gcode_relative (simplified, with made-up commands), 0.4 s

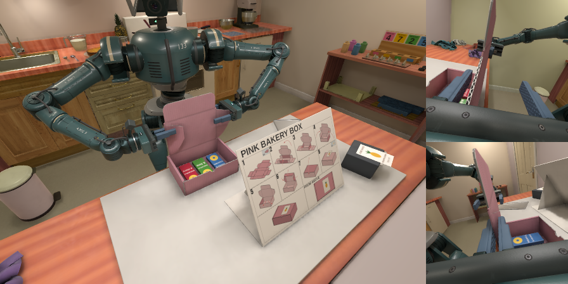R 391 -55 1000, -20 98 1, 98 20 0, 7. L 321 117 990, 20 -98 0, -98 -20 0, 85. Base. Camera 1026 -99 1426, -75 24 -61, 31 95 -1

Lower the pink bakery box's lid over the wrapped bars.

T1 G91 G1 X0.0 Y0.0 Z0.0 A0.0 B0.0 C0.0 S3.9
T2 G91 G1 X15.0 Y-7.2 Z-0.3
